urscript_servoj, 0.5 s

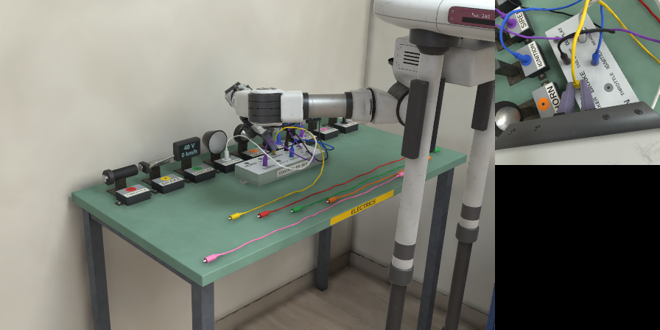R joints -55 90 100 90 -124 -70 78, 752 -25 74, -14 -55 -82, -97 25 0, 12. Torso joints 670. Base. Camera -553 1283 732, 68 -63 -37, -67 -74 1
servoj([-0.9594, 1.5644, 1.7484, 1.5781, -2.1626, -1.2189, 1.3628])
rq_move(227)
set_torso([0.670])
set_base([0.000, 0.000, 0.0000])

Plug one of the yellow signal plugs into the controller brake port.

servoj([-0.9460, 1.5488, 1.7840, 1.5596, -2.1572, -1.1928, 1.3845])
rq_move(255)
set_torso([0.667])
